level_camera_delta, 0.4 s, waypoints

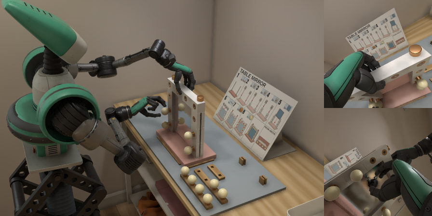R -27 842 1470, 89 46 0, 42 -82 40, 35, tips 21 28 123, 23 77 125, 6 77 125, -10 40 66, -21 39 59. L 83 726 1438, 8 98 -18, -91 -1 -42, 30, tips 15 -24 125, 21 -69 125, 4 -70 125, -13 -70 122, -28 -70 109. Base. Camera 1026, -1 49 87, 100 2 0

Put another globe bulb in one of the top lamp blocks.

R538488392489508542511t494489501i500500500m500500500r500500500l500500499 L501500501500500500485t502473491i499515496m500509497r500504499l501501500 B500500500
